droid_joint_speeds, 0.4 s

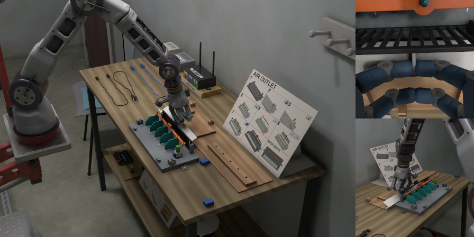R joints 24 32 109 9 28 -121, 841 -215 37, 20 -1 -98, 1 100 -1, 0, tips 19 -8 130, 18 7 130, -18 5 130, -18 -5 130. Torso joints 323. Base. Camera 175 -1574 980, 37 77 -52, 90 -44 -1

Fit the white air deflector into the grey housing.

[0.00, -0.01, -0.01, -0.01, 0.02, 0.01, 1.00, -0.001, 0.015, -0.013, 0.000, -0.023, -0.020, 0.000, -0.020, -0.020, 0.000, 0.020, -0.020, 0.000, 0.000, 0.000, 0.000]
